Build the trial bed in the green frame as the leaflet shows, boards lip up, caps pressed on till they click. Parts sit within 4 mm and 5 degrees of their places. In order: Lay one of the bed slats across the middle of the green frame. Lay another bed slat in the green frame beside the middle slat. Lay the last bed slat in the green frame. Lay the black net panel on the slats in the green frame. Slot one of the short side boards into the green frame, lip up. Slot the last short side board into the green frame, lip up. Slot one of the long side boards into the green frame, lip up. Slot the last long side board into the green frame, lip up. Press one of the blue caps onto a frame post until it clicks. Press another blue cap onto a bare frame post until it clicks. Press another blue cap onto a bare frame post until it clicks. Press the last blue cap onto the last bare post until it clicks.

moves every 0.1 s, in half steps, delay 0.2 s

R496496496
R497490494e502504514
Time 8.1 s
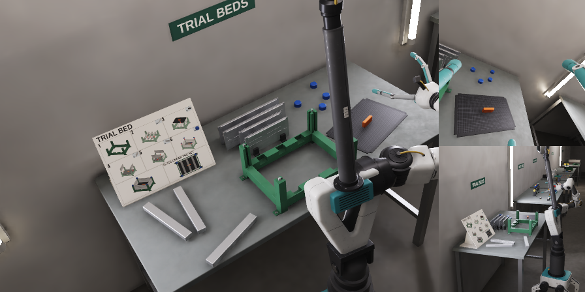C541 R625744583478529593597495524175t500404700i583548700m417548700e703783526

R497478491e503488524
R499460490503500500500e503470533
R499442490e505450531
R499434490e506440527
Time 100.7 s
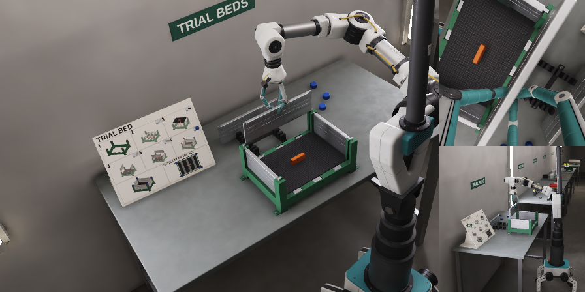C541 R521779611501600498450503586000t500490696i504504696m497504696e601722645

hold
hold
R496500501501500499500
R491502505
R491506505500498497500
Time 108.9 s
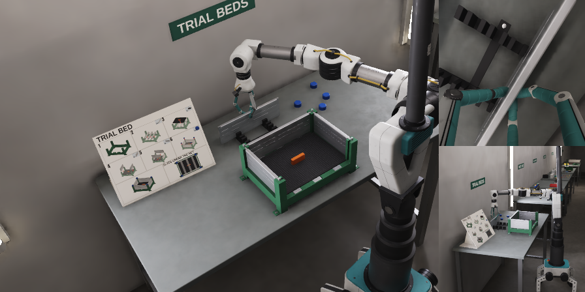C541 R492819661500600500450501586001t500490697i504504696m497504697e577749632

hold
Rm529481482
hold
Rt500530487i467480480m534479479
Rt500531486i466479479m535478478
R502482496
R502458496m535478477
R502428496
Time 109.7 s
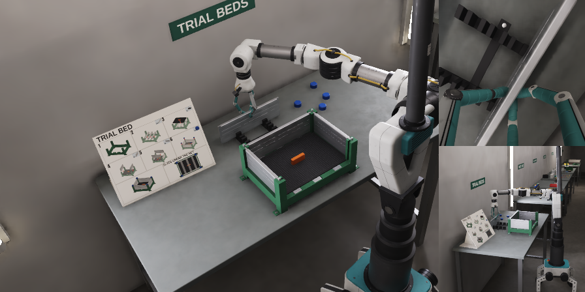C541 R492819661500600500450500586000t500490697i504504696m497503697e577748633

R503406494
R508388485500500500500
R517370471
R529364452
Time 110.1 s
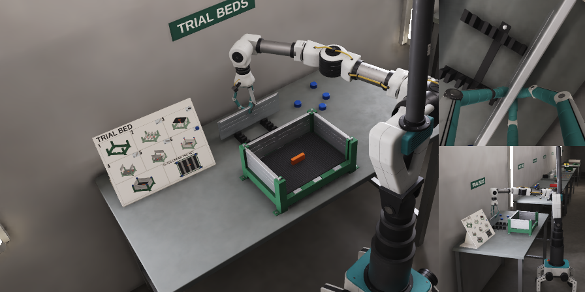C541 R492809661500600501450500586000t500490697i504504696m497504697e577742631

R542368431
R556386410499500499500
R565404393
R572424381
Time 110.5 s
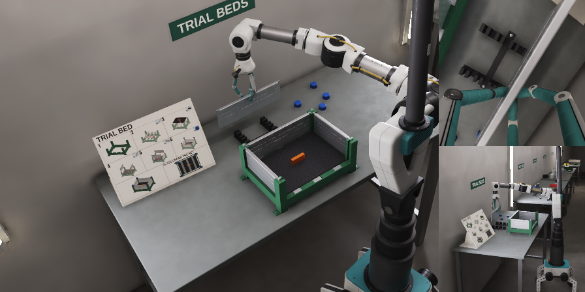C541 R497788652500600500450500586000t500490697i504504696m497504697e583731635

R577440371
R580456368e560470535
R581466364496500498500e554474529
R583476363
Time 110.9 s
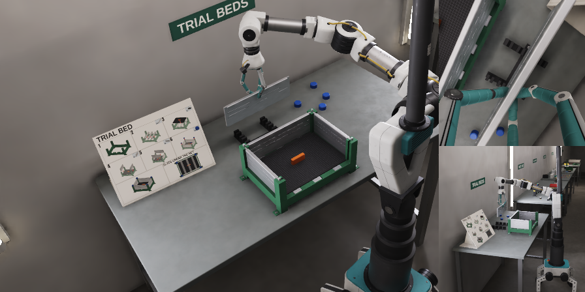C541 R506778637500600500450500586000t500490697i504504696m497504697e594725642

R581484361
R581488361
R581492361
R581492361
